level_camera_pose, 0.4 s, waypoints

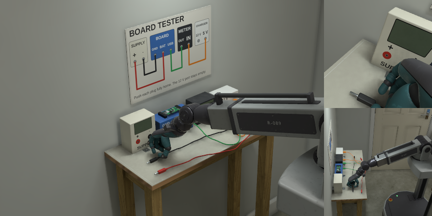R -61 1025 1605, -24 94 -23, -63 3 78, 5, tips 18 31 104, 18 65 105, 7 36 87, -8 31 78, -18 32 71. Base. Camera 1041, -2 46 89, 100 4 0
R485756651476594477437503578005t500500500i500500500m500500500r500500500l500500500 B500500500

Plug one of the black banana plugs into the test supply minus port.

R484758651476594477437503578005i500501500l500500501
